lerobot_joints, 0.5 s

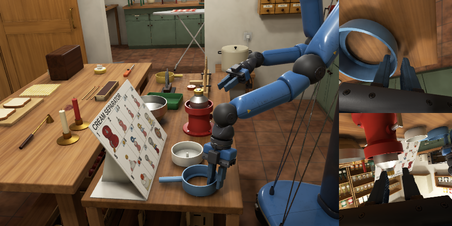R joints -8 -23 114 44 -30 -47, 467 -81 181, 81 47 -35, -50 87 0, 29. L joints 15 31 49 -8 -67 32, 628 388 39, 18 18 -97, -70 71 0, 23. Torso joints 777. Base. Camera 834 1167 664, -9 -90 -42, -99 12 -6
{"right_j1.pos": -8.3, "right_j2.pos": -23.4, "right_j3.pos": 114.0, "right_j4.pos": 43.8, "right_j5.pos": -29.8, "right_j6.pos": -47.4, "right_grip.pos": 31, "left_j1.pos": 14.6, "left_j2.pos": 30.8, "left_j3.pos": 49.0, "left_j4.pos": -8.0, "left_j5.pos": -67.0, "left_j6.pos": 32.4, "left_grip.pos": 25, "t1.pos": 776.7, "forward.pos": 0.0, "left.pos": 0.0, "turn_left.pos": 0.0}

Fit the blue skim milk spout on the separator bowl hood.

{"right_j1.pos": -8.3, "right_j2.pos": -23.5, "right_j3.pos": 114.1, "right_j4.pos": 43.8, "right_j5.pos": -29.8, "right_j6.pos": -47.5, "right_grip.pos": 31, "left_j1.pos": 14.6, "left_j2.pos": 30.4, "left_j3.pos": 50.7, "left_j4.pos": -7.9, "left_j5.pos": -68.2, "left_j6.pos": 32.2, "left_grip.pos": 0, "t1.pos": 776.7, "forward.pos": 0.0, "left.pos": 0.1, "turn_left.pos": 0.0}
